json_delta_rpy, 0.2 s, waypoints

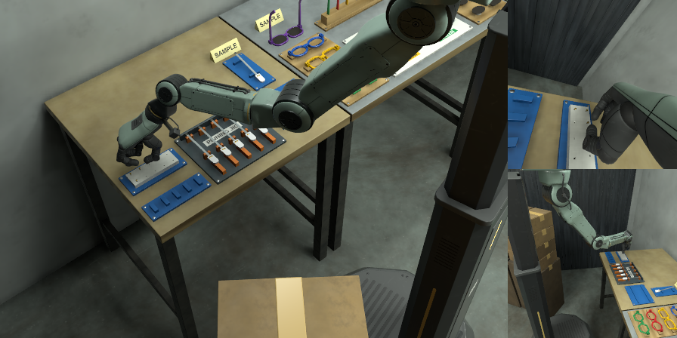R 712 240 32, -1 -1 -100, 69 72 -1, 3, tips 22 40 129, 24 72 131, 8 53 89, -13 49 80. Base. Camera -288 944 1324, 43 -50 -75, -80 -60 -5

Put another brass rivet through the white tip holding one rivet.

{"arm": {"position": {"x": 6.2, "y": 7.6, "z": 0.0}, "rotation": {"roll": 0.3, "pitch": -0.5, "yaw": -0.1}, "grip": 0.02, "thumb": {"thumb_x": 0.0, "thumb_y": -0.4, "thumb_z": 0.0}, "index": {"index_x": 0.0, "index_y": -0.1, "index_z": -0.1}, "middle": {"middle_x": -0.3, "middle_y": -0.6, "middle_z": -0.2}, "ring": {"ring_x": 0.0, "ring_y": 0.0, "ring_z": 0.1}}}
